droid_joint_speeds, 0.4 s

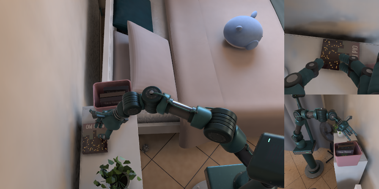R joints -62 36 61 -31 46 83, 269 744 167, -7 62 -78, 99 14 2, 30, tips 0 -26 144, 35 95 136, 12 23 147, -12 23 147, -35 99 132. Camera -222 589 1241, 53 -4 -85, -9 -100 0

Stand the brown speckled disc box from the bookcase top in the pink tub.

[-0.02, 0.07, -0.02, -0.04, 0.00, 0.00, 0.76, 0.000, 0.000, 0.000, 0.000, 0.000, 0.000, 0.000, 0.000, 0.000, 0.000, 0.000, 0.000, 0.000, 0.004, -0.005]
